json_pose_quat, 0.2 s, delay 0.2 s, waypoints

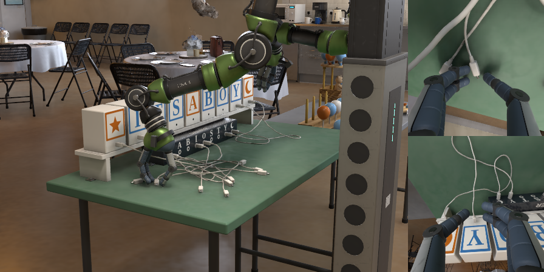R 381 -298 992, 26 1 -97, 0 100 0, 22, tips 0 -20 146, 12 19 146, -12 19 147. L 373 411 821, 7 9 -99, -98 -19 -8, 23, tips 0 22 146, 12 -19 147, -12 -18 146. Base. Camera -579 1659 1328, 52 -82 -24, -85 -53 -1
{"right": {"position": [0.381, -0.298, 0.992], "rotation": [0.129, -0.001, 0.992, 0.003], "gripper": 0.022, "thumb": [0.000, -0.020, 0.146], "index": [0.012, 0.019, 0.146], "middle": [-0.012, 0.019, 0.147]}, "left": {"position": [0.373, 0.411, 0.821], "rotation": [0.057, -0.770, 0.636, 0.004], "gripper": 0.023, "thumb": [0.000, 0.022, 0.146], "index": [0.012, -0.019, 0.147], "middle": [-0.012, -0.018, 0.146]}, "base": [0.000, 0.000, 0.000]}

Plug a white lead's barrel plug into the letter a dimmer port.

{"right": {"position": [0.381, -0.299, 0.992], "gripper": 0.021}, "left": {"position": [0.378, 0.394, 0.821], "rotation": [0.058, -0.809, 0.585, 0.005], "gripper": 0.022, "thumb": [0.000, 0.020, 0.146], "middle": [-0.012, -0.019, 0.147]}}
